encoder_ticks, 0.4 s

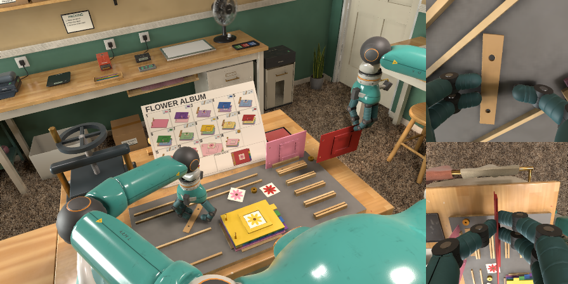R joints 93 91 -64 98 -75 99 32, 444 -390 1085, 1 0 -100, -100 1 -1, 0, tips 0 -7 145, 12 7 146, -12 6 146. L joints 91 56 -80 101 -91 80 -66, 473 158 899, 1 1 -100, -65 -76 -2, 32, tips 0 25 129, 12 -24 131, -12 -24 130. Torso joints 470. Base. Camera -157 262 1638, 78 -23 -59, -35 -93 -10
3102,3078,1319,3168,1193,3174,2413,0,0,-7,145,12,7,146,-12,6,146,3083,2688,1133,3199,1015,2955,1294,32,0,25,129,12,-24,131,-12,-24,130,470,0,0,2048

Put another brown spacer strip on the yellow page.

3102,3078,1319,3167,1193,3174,2413,0,0,13,134,12,-10,137,-12,-16,134,3079,2686,1132,3194,1013,2952,1288,30,0,24,129,12,-22,130,-12,-22,130,470,0,0,2048
